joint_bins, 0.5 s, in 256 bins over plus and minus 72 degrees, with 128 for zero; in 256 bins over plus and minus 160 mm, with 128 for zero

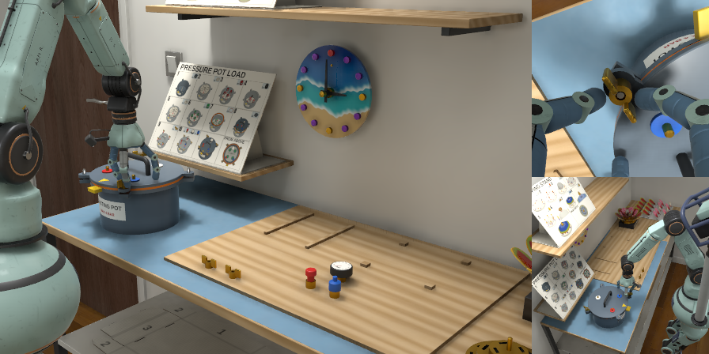R joints -21 19 120 -4 36 -19, 382 146 163, 1 -1 -100, 74 68 0, 61, tips 0 -23 146, 20 11 146, -60 35 146. Torso joints 313. Base. Camera -556 -1195 658, 70 65 -29, 68 -74 0

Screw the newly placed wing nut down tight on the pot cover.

129 125 132 129 126 228 108 128 128 128 127 128 129 128 128 128 128 128 128 128
